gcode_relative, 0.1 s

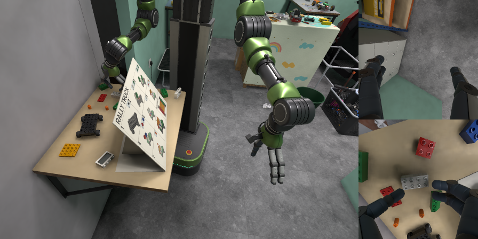R 360 -261 51, 0 10 -100, -3 99 10, 48, tips 0 -33 129, 12 32 131, -12 32 131. L 617 500 106, 31 16 -94, -83 -43 -34, 126, tips 0 75 145, 12 -74 147, -12 -74 147. Base. Camera 1073 328 662, -69 -22 -69, -34 94 4

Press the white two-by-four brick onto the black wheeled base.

T1 G91 G1 X-0.4 Y-0.5 Z-1.1 A-0.1 B0.2 C0.5 S47.8
